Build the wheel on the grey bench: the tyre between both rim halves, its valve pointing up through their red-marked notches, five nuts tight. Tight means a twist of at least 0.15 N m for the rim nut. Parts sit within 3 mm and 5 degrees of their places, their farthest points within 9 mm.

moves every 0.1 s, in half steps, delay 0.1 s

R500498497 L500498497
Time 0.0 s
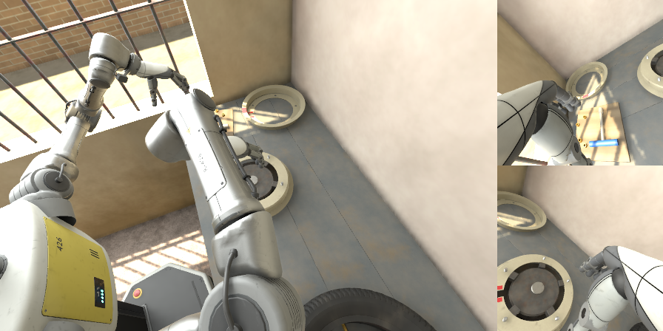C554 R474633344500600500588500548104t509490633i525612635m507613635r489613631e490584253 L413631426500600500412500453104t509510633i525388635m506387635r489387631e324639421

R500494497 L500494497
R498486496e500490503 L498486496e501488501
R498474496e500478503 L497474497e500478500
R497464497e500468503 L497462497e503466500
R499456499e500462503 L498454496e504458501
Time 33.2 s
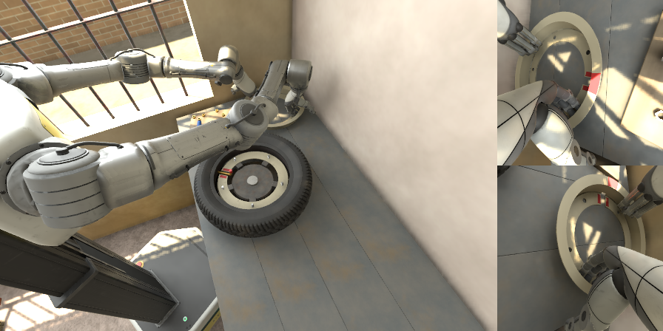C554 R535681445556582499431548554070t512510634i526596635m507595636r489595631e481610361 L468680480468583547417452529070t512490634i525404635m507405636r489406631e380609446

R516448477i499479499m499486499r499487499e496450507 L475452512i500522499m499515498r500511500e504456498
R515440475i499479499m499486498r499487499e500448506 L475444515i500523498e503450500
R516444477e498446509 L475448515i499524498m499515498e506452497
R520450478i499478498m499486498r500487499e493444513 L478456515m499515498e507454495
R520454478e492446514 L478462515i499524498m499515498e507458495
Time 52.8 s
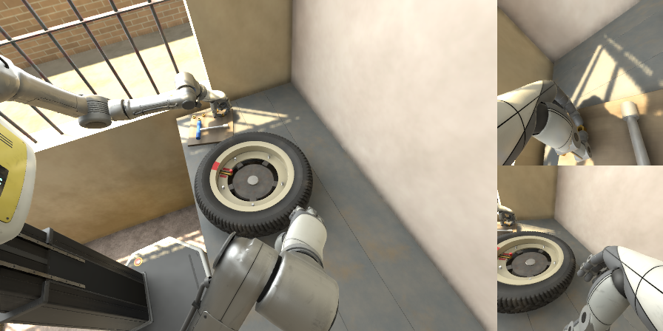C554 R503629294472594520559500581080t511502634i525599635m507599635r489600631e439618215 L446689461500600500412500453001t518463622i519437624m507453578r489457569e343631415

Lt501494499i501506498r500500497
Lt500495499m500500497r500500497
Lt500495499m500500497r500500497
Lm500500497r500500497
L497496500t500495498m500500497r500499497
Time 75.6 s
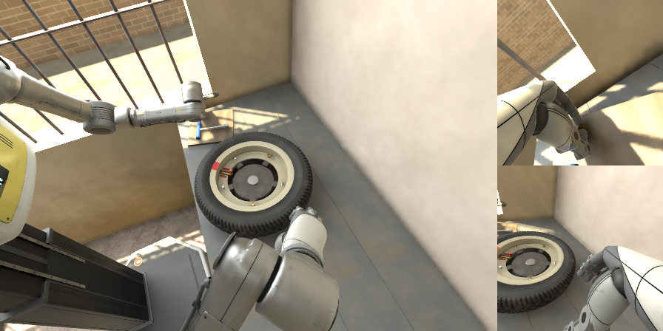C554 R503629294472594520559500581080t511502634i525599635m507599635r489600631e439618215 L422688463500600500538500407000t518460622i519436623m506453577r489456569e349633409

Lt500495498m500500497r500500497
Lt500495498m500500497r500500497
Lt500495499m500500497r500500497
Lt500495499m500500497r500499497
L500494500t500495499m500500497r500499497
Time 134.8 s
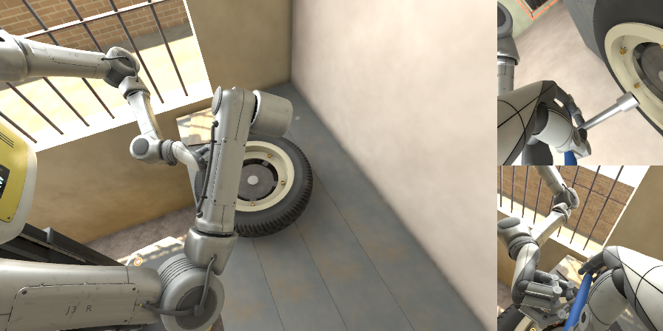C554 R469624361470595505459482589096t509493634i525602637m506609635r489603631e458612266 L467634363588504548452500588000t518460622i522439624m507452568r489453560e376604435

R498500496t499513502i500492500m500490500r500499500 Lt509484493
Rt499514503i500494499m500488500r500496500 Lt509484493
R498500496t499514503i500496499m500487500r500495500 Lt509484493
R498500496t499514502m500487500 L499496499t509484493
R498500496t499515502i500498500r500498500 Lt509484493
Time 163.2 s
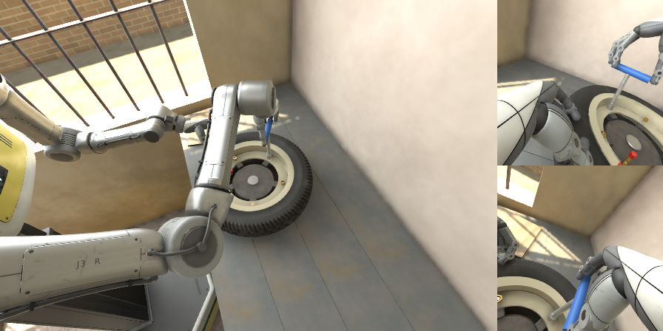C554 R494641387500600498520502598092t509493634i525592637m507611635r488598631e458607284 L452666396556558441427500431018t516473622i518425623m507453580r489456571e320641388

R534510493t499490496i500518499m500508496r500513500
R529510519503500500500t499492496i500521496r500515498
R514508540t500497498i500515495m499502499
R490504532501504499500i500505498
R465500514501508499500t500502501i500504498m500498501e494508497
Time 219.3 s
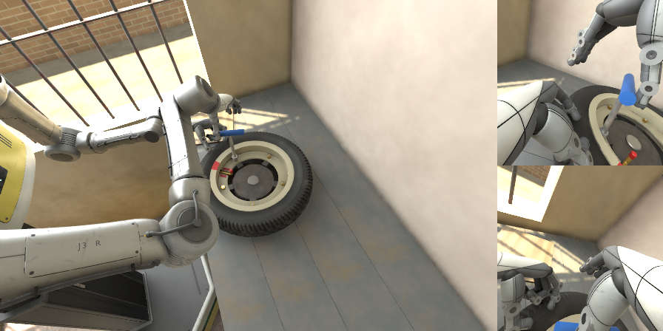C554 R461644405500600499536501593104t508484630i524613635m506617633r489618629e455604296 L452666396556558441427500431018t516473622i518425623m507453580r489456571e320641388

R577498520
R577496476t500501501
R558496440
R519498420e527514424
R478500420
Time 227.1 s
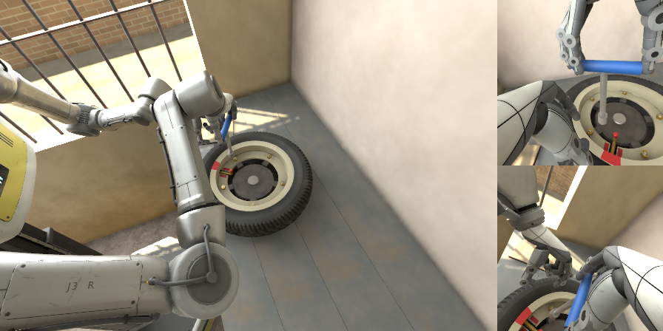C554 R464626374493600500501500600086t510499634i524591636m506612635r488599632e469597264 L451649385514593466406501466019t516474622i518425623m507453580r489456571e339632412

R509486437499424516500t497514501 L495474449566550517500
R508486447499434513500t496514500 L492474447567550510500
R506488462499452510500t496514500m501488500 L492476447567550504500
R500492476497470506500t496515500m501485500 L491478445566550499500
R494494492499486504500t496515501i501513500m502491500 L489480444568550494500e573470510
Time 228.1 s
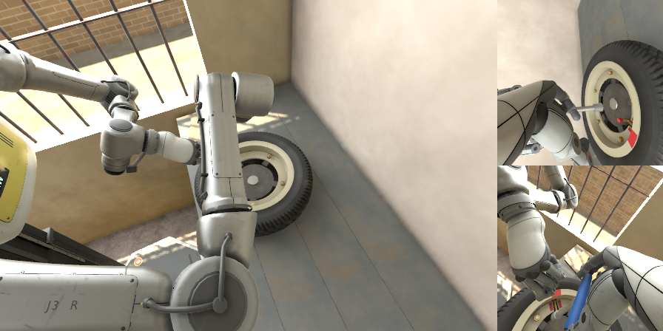C554 R466623361484598493450498587090t510496634i524595636m507610635r488599632e475586259 L447638362544562565417501556018t516474622i518425623m507453580r489456571e370619422

Rt497518501i500494500 L483488460552548458500e508470532
Rt496517501m500487500r500499500 L490490466548548454500e506464538
Rt496516500i500498500m500485500r500498500 L502492474540550450500e507456545
R499498499t496515500 L522496491531542458500e516450542
Rt496514500m500488500 L544500514516524477500e522452532
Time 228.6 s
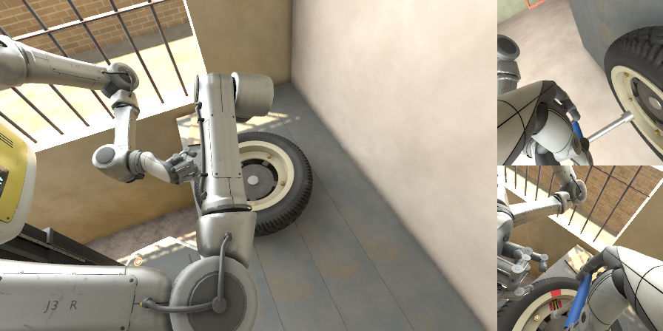C554 R466623362484598493450498587086t510498634i524589636m507611635r489597631e475586259 L449633354585508551448501586018t516474622i518425623m507453580r489456572e373610431

Rt496510500i500503500m500489500 L553500525505510491500e522460523
Rt496507500i500505500m500490500 L546500524e519472515
Rt497506501i500505500m500491501 L529500516
Rt498505501i500504500m500492501 L512498508
Rt498507501i500502500m500491500
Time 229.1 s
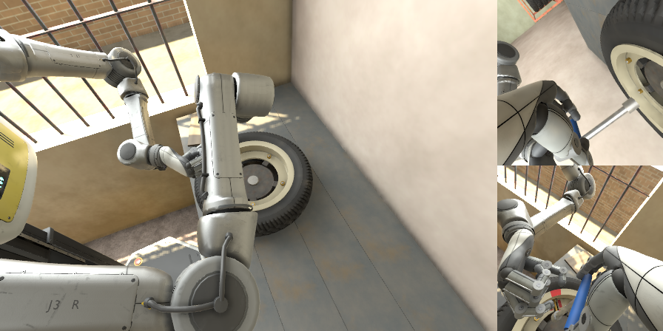C554 R466624361484598493450498587090t510496633i525595636m507610635r489597632e476586259 L459633359588504548452500588018t516474622i518425623m507453580r489456572e377603434

Rt498513501i500498500m500489500
Rt498519501i500493500m500488500
Rt498520501 L504500498501500499500i500501500
Rt498518501m500487500 L516502504504500496500
Rt498513501i500501500m500489501 L524502509504500493500t500498500
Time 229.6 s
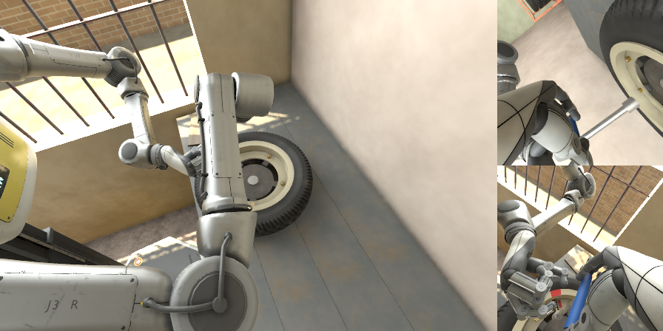C554 R466623361484598493450498587085t510498634i525589636m507611635r489597632e475586259 L462633360588501548452500588018t516473622i518426623m507453580r489456572e377603434

Rt497509501i500504500m500490501 L527502512504498493500t500494499i500505499m500500498r500500498
Rt497507501i500505500 L526502510504498493500t500498500i500502500m500499500r500500499
Rt498506500i500504500m500491500 L524500509504500493500t500501500i500500501
Rt498510500i499500500m500488500 L516500506503500494500m500500501r500500501
Rt498517501i500495500m500486500 Lt500501500i500499500
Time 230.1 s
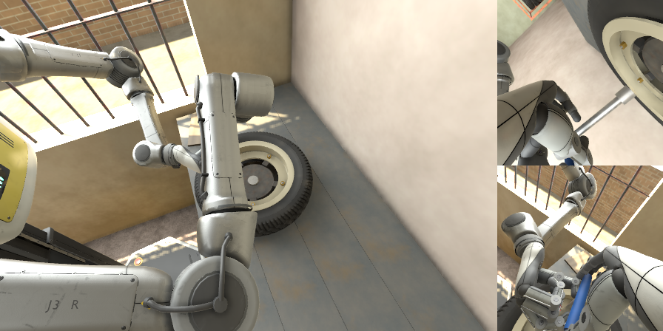C554 R466624361484598493450498587089t510497633i524593636m507610635r489597632e475586259 L468634363587494549451500587016t516472622i518427624m507453580r489456571e380603433

Rt498519501 L499498499
Rt498516501i500497500m500489500r500499500 Lt500498500i500503500
Rt498511501i500502500m500490501 Lt501495500i501505500
Rt498508501i500504500m500490501 Li501505500
Rt498506501i500505500m500491501 Lt501495500i501505500
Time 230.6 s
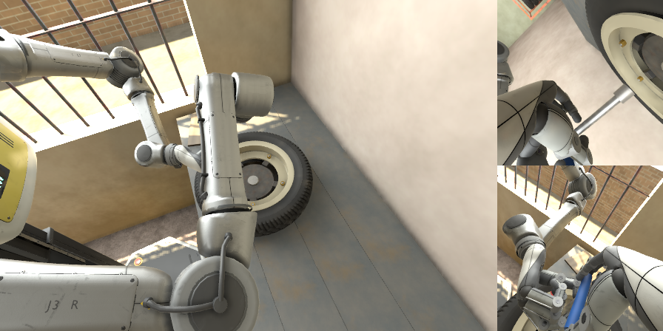C554 R466623361484598493450498587087t510497633i524592636m507611635r489596631e475586259 L468634363587494549451500587010t517468622i518431624m507453580r489456571e380603433

Rt498506501i500504500 Lt501495500i500505500
Rt498510501i500499500m500489500 Lt501495500i500505500
Rt498517501i500495500m500488500 Lt501495500i500505500
Rt498520501i500494500m500487500 Lt500501500i501505500
Rt498520501 Lt500501500i501505500
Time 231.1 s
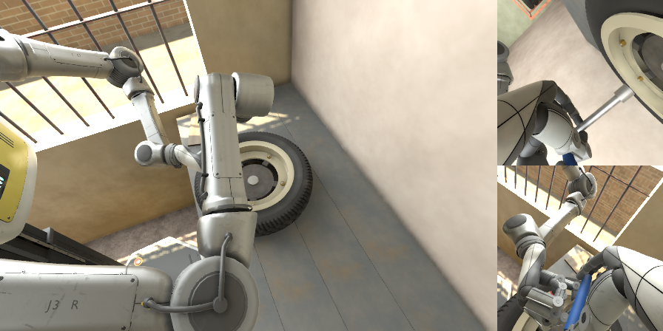C554 R466624361484598493450498587086t510497634i524590636m507610635r489596631e475586259 L468634363587494549451500587002t517463623i519438624m507453580r489456571e380603433

Rt498517501i500499500m500489500 Lt501493498i501506497m500500499r500500499
Rt498511501i500503500m500489501 Lt502484495i502510494m500500497r500500497
Rt498508501i500505500m500490501 Lt503479492i503514491m500500496
Rt498507501i500505500m500491501 Lt502481492r500500497
Rt498509501i500502500m500489500 Lt502482493i500516491m500500497r500500497
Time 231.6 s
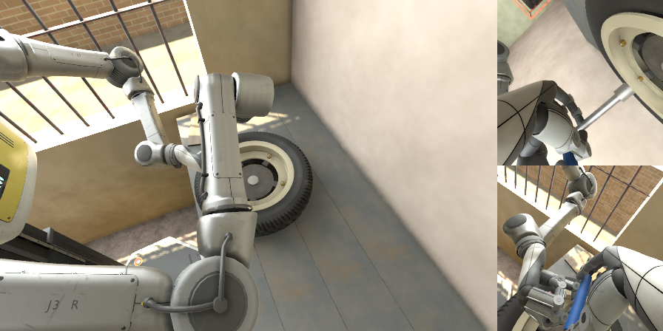C554 R466624361484598493450498587089t510496633i524593636m507609636r489596631e475586259 L468634363587494549451501587000t518460621i526440624m507453576r489456568e380603433

Rt498516501i500497500m500489500 Lt502483494i497516490m500500497r500500497
Rt499521501i500494500m499489500 Lt502485495m500500497r500500497
Rt498521501m499488500 Lt501488496i500511494m500500497r500499497
Rt498519501i500498500m500486500 Lt501488496i502511494
Rt498513501i500502500m500489501 Lt500494498i501505497m500500501r500500501
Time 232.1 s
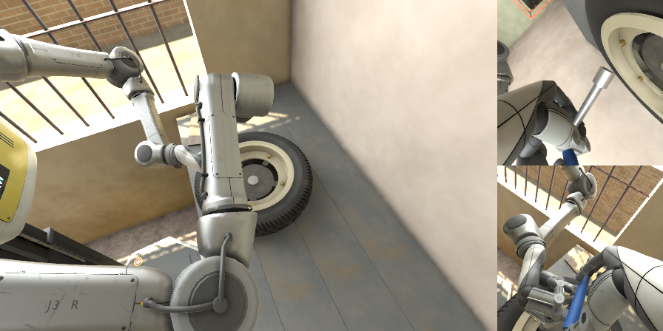C554 R466623361484598493450498587086t510498634i525589636m507610635r489596631e476586259 L468634363587494549451500587000t519455620i520445622m507453571r489455563e380603433

Rt497509501i500504500m500490501 Lt498507500i499492500m500501504r500501505
Rt497507501i500505500m500491501 Lt497516502i497483502m500500504r500501506
Rt497507501 Lt497515502i497484502r500500506
Rt497512501i500499500m500488500 Lt498510501m500500502
Rt498519501i500495500m500487500 Lm500500505r500500502
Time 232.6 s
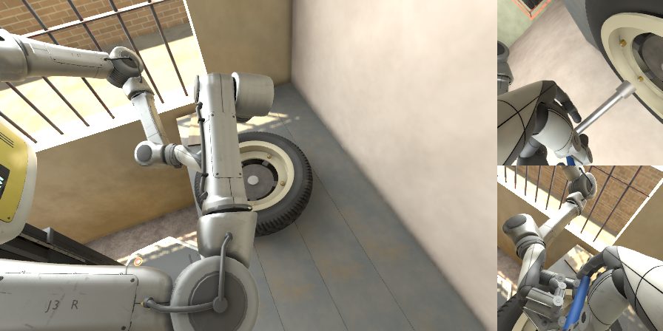C554 R466623361484598493450498587088t510497634i525593636m507610635r489596631e475586259 L468634363587494549451500587015t516471622i518427623m507454577r489456571e380603433

Rt498519501 Li500499500
Rt497518501m500486500 L499498499
Rt497516500m500487500 Le508492500
Rt497512500i500502500m500488500
Rt497510501i500503500m500489501
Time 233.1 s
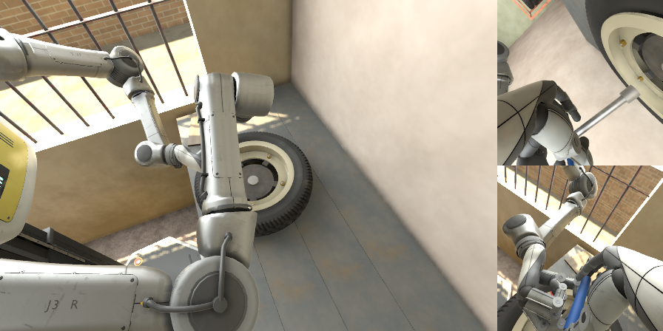C554 R466624361484598493450498587086t510498633i525590636m507611635r489596631e475586259 L468634363587494549451501587016t516472622i518427624m507453580r489456572e380602433

Rt497507501i500505500m501490501
Rt497506501i500504500
Rt497509501i500501500m500488501
Rt497516501i500496500m499487500
Rt498520501i500494500 L497500500
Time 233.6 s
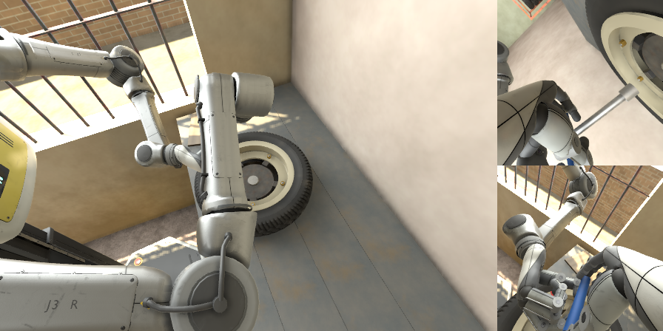C554 R466623361484598493450498587088t510496634i525593636m507609636r489596631e475586259 L468634363587494549451500587016t516472622i518427624m507453580r489456572e380602433

Rt498520501m500487500
Rt497518501
Rt497513501i500501500m501488501
Rt497509501i500504500m501489501
R499496499507500493500t497506500i500506500m500490500
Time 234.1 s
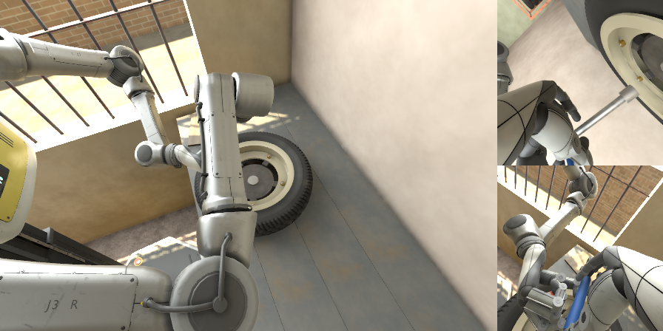C554 R466623362485599493450498587087t510498634i525591636m508611635r489596632e475586259 L468634363587494549451500587016t516472622i518427624m507453580r489456572e380602433

R496496499518500481500t497507500
R493496496524500474500t497512501i500499500m500487501
R493496496526500475500t497519501i500495500m500487500
R494496497520500481500t497519501
Rt497518501m500486500
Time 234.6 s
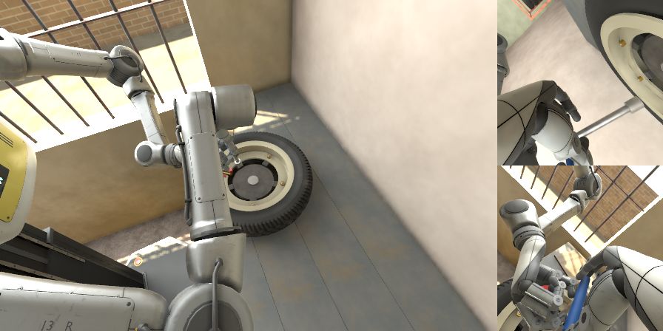C554 R466623362504599512449492586086t510498634i525589636m507611635r489596632e473591251 L468634363587494549451500587016t516472622i518427624m507453580r489456572e380602433

Rt497514501i499500500m500488501
Rt497510501i500503500m500489501
Rt497508501i500505500m500490501
Rt497507500
Rt497512501i500500499m499487500
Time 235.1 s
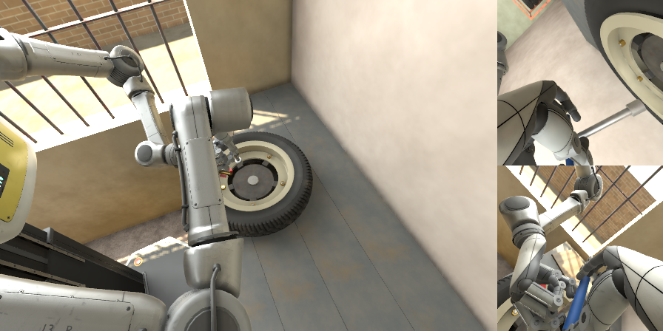C554 R466623362504599512449492586089t510497633i524593636m508610636r489596632e473592250 L468634363587494549451500587016t516472622i518427624m507453580r489456572e380602433

R496494496t497518501i500495500m499486500 L497498497
Rt497519501
Rt497517501i500498500m500489500
Rt497513501i500502500m500489500
Rt497509501i500504500m500490501
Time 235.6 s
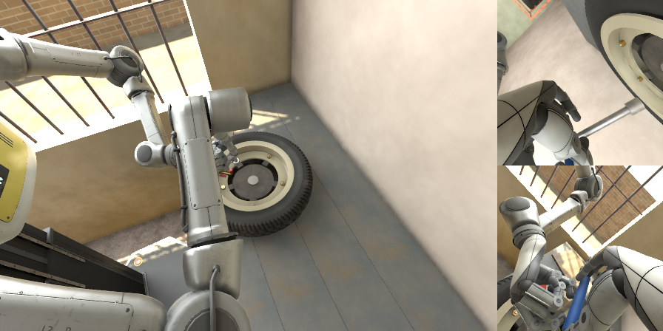C554 R466623362504599512449492586086t510498634i524590636m507611635r489596632e473591250 L468634363587494549451500587016t516472622i518427624m507453580r489456572e380602433

Rt497506500i500505500m500491500 L499498499501500499500
Rt497507501i500503500m500490501 L502500504508500491500
Rt497512501i500499500m500487500 L502502510515500484500
Rt498519501i500495500m500486500 L503502511518500481500
R497500500t501518500i500498500m499494499r500506500 L505500510518500481500
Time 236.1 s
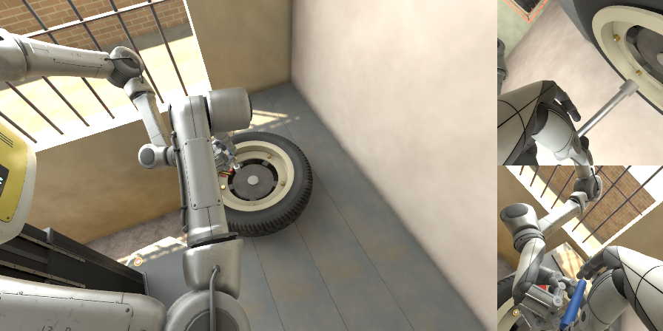C554 R466623362504599512449491586067t512511635i524590636m507597635r489596632e473591250 L469634365586479547451497587016t516472622i518427623m507453580r489456572e381603432

Rt499493499i500510500m499504500 L503498506511500488500
Rt498487499
R497498497
Rr500501500
hold
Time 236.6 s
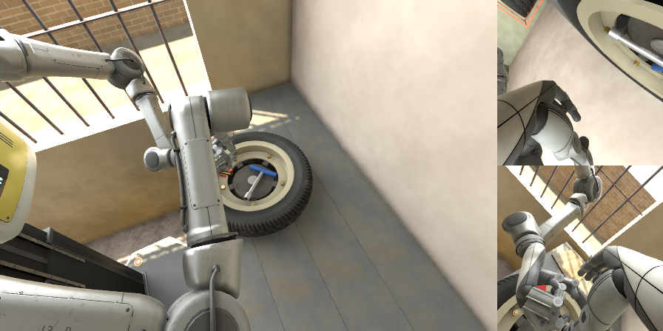C554 R466623362504599512449491586085t510501634i524601636m506602635r488602632e473592250 L469634365585475546451496587016t516472622i518427623m507453580r489456572e381603432

R499496499
R502484491
R508466483
R516452468500502500500
R522448455499504501500
R537466436496512502500
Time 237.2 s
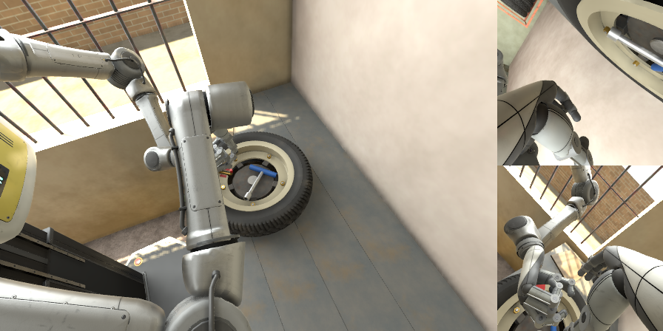C554 R469615357504599512450491586085t510501634i524601636m506602635r488602632e475586244 L469634366585475546451496587016t516472622i518427623m507453580r489456572e381603432

R549490420493520502500
R556508410492524503500 L503500497492496512500
R559516407490526505500 L507504495484490526500t500499500i500501500
R556518410492526506500 L511506494475484539500e501508493
R555518414493526505500 L517508494464480548500e509506490
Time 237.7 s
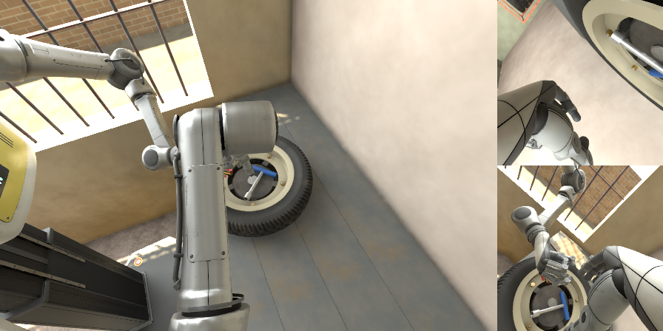C554 R483615334503600505469496595085t510501634i524601636m506602635r488602632e471581223 L471636365585490552447496585015t516472622i518427623m507453580r489456572e381604431

R547516429493522505500 L520510496458478554500e517502488
R535512445494516503500 L520510496455478554500t500499500i500501500e524494489
R523506464496510502500 L521510498453478551500t500498499i500503499m500500499r500500499e529486492
R512504481497506500500 L523512499451478550500t500499500i500501500m499500500r500500499e531482493
R504500493 L521514501450480549500t500498500i500502500e528478499
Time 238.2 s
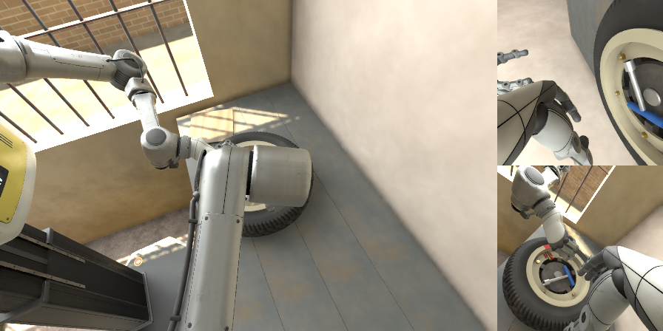C554 R493619318500600501484499599085t510500634i524601636m506602635r488602632e467579213 L476641365562551559432498573013t516470622i518429623m507453580r489456571e387603428

L521514503447480546500t500495499i501505498m500500498r500500498e526474502
L523522505445478545500t500500501i500501500m500499500r500500501
R496498502 L526532505445478542500t500501501i500498501
L523548505449478535500
L520560505454478529500t500501500m500500501
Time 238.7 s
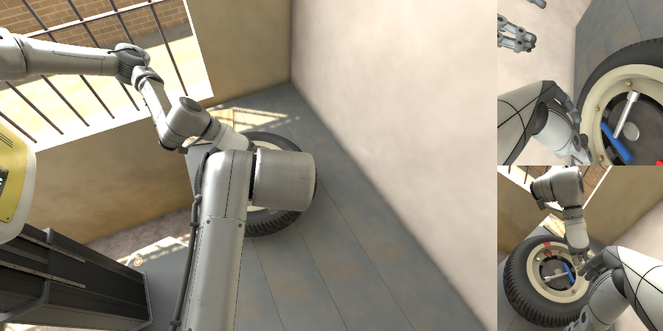C554 R494619318500600500485500599085t510501634i524601636m506602635r488602632e467579213 L483652364518595527418500557012t516469622i518429624m507453580r489456572e391599428

L516564506463482523500
L514562505469484515500
L510552504476486511500
L506540503483490509500
L503520503492496503500
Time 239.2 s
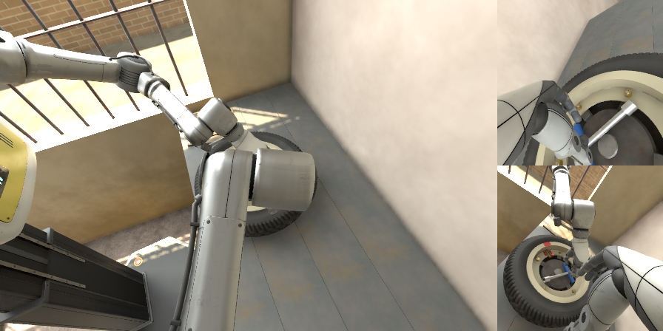C554 R494619318500600500485500599085t510501634i524601636m506602635r488602632e467579213 L486668364500600501410499544012t516469622i518429624m507453580r489456572e391604423

L499506501
hold
hold
hold
hold
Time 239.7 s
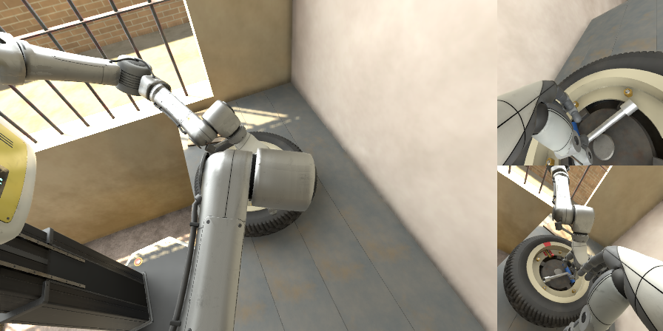C554 R494619318500600500485500599085t510501634i524601636m506602635r488602632e467579213 L486669364500600500410500544012t516469622i518429624m507453580r489456572e391605423

L497498503
R497498503
hold
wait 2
L497512503
L497524503500498500500
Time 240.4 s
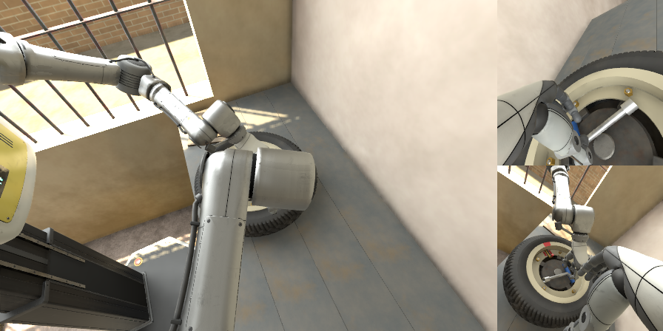C554 R494619318500600501485500599085t510501634i524601636m506602635r488602632e467579213 L486670364500600501410500544012t516469622i518429624m507453580r489456572e390605423

L496528502
L497526500
L497522500
L497518500
hold
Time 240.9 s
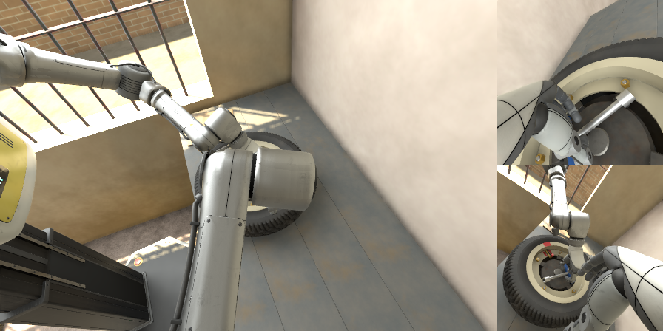C554 R494619318500600500485500599085t510501634i524601636m506602635r488602632e467579213 L486677365500600501410500543012t516469622i518429624m507453580r489456572e390608420

L497502500
hold
Lt501496500i500504500
Lt501495500i500505500
Lt501495500i500505500
Lt501495500i501505500
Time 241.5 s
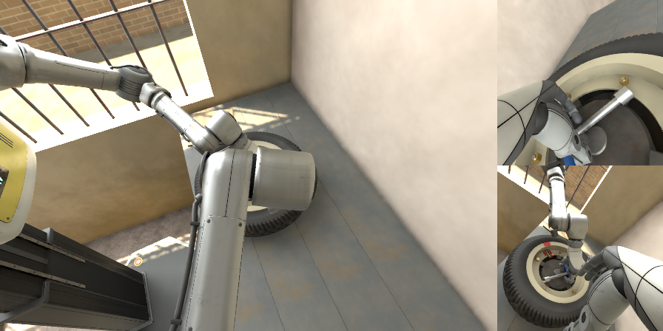C554 R494619318500600500485500599085t510501634i524601636m506602635r488602632e467579213 L486678365500600501410500543007t517466622i518432624m507453580r489456572e389609420

Lt501495500i501505500
Lt501495500i501505500
Lt500499500i500505500
Lt500499499i500501499
Lt501493497i501506496m500500498r500500498
Lt501487495i502512493m500500496r500500497
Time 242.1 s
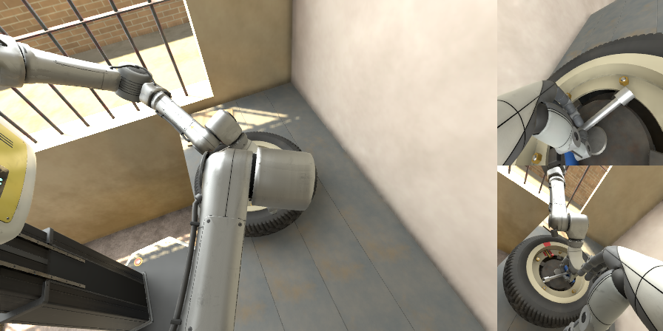C554 R494619318500600500485500599085t510501634i524601636m506602635r488602632e467579213 L486678365500600501410500543000t518461622i519439623m507453579r489456570e389609420

Lt502483493i503514492r500500497
Lt502484494m500500497r500500497
Lt502484494m500500497r500500497
Lt501485494m500500497r500500497
Lt502485494m500500497r500500497
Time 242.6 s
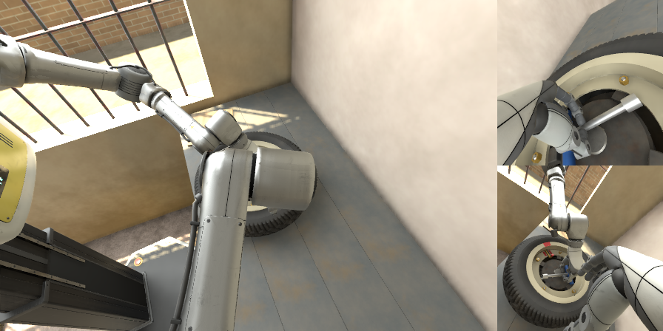C554 R494619318500600500485500599085t510501634i524601636m506602635r488602632e467579213 L486678365500600501410500543000t518460622i523439623m507453574r489456565e389609420

Lt502485494m500500497r500499497
hold
L496496499t502485493m500500497r500499497
L492494500
L489488500
